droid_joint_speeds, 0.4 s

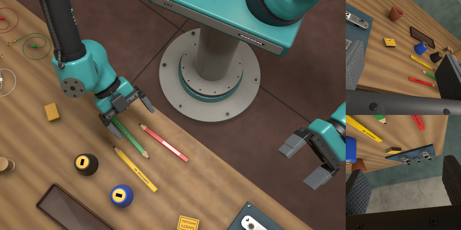R joints -6 38 112 67 25 59, 561 -67 903, 28 69 -67, -90 43 6, 94. L joints 32 20 129 115 55 39, 519 332 1002, 90 -39 -19, -27 -84 48, 94. Camera 717 118 1755, -24 -11 -96, -43 90 0

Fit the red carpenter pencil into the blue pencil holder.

[0.08, 0.17, -0.03, 0.19, 0.26, -0.60, 0.00, 0.00, 0.00, 0.00, 0.00, 0.00, 0.00, 0.00]
